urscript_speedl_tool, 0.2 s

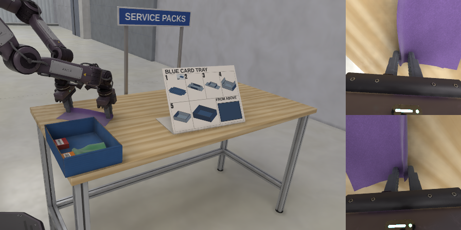R -278 514 1243, 6 96 27, 20 -28 94, 18. L -486 514 1288, 6 96 28, -21 28 -94, 18. Base. Camera 533, 2 37 93, 100 -7 0

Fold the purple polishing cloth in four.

speedl(in_tool([0.000, 0.024, 0.010, -0.02, 0.03, 0.01]), a=5) # right
rq_move(213) # right
speedl(in_tool([0.002, -0.027, 0.009, 0.00, 0.00, 0.00]), a=5) # left
rq_move(213) # left
set_base([0.000, 0.000, 0.00])
